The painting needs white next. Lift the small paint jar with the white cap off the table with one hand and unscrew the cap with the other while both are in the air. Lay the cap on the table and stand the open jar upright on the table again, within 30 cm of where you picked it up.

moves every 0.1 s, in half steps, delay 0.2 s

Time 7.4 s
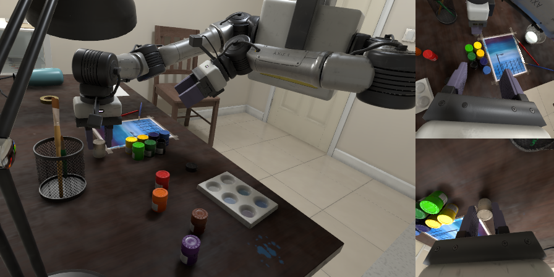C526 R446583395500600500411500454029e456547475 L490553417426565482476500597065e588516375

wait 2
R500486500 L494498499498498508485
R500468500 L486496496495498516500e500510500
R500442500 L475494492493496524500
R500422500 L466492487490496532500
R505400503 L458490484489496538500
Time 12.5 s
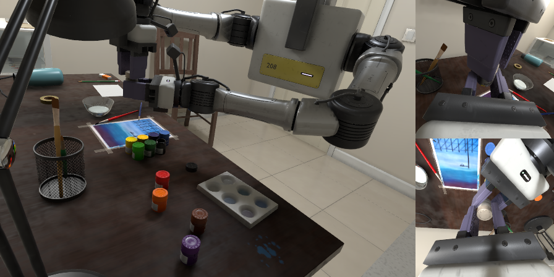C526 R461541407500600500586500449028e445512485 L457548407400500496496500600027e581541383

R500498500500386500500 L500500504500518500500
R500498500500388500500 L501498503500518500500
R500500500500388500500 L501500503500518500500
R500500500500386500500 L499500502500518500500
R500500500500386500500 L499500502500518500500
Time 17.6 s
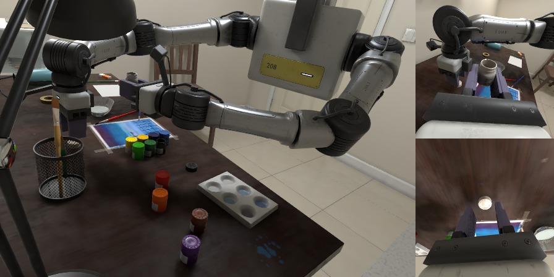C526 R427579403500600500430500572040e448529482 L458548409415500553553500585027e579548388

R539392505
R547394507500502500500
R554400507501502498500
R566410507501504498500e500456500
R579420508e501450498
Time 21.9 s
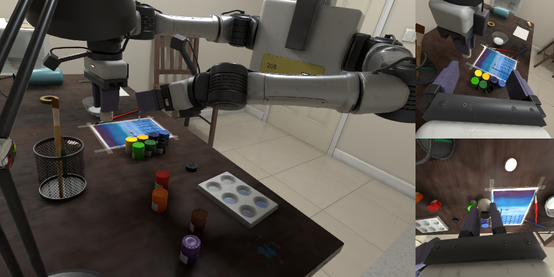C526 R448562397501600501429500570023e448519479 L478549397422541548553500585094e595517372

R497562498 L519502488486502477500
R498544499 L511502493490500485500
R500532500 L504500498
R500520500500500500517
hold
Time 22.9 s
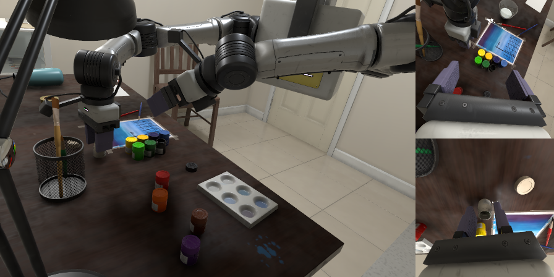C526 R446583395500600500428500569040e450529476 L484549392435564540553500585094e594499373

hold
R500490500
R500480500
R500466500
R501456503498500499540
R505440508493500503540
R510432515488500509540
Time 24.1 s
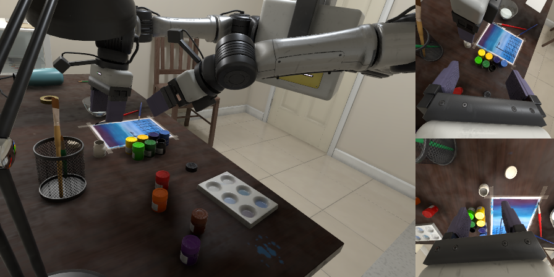C526 R449564400489598485428503569066e444521489 L484549392435564540553500585094e594499373

R529474541466500522500
R520482528474500517500
R513488517481500512500
R507494509491500507500
R501498503496500502500
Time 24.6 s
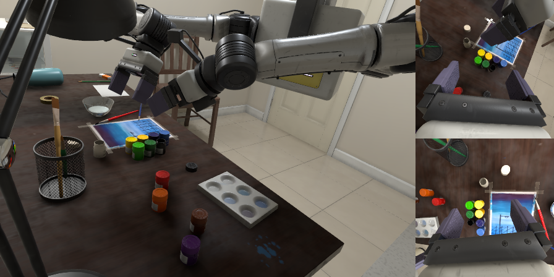C526 R457556412470585456426509567093e439520507 L485549392435564540553500585094e594499373

hold
hold
hold
hold
hold
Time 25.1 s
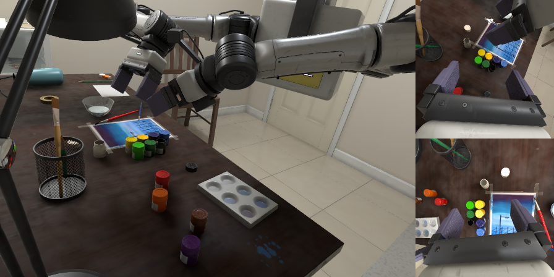C526 R458555413468582452426509566093e439520509 L484549392435564540553500585094e594499373

hold
hold
hold
hold
hold
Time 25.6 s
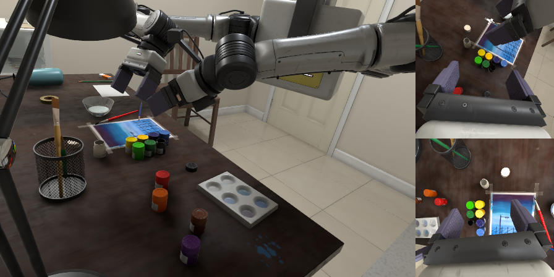C526 R458555413468582452426509566093e439520509 L484549392435564540553500585094e594499373

hold
hold
hold
hold
hold
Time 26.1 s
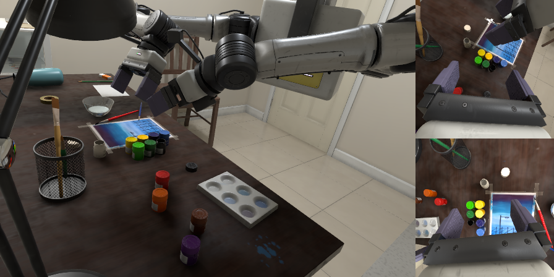C526 R458555413468582452426509566093e439520509 L484549392435564540553500585094e594499373

done
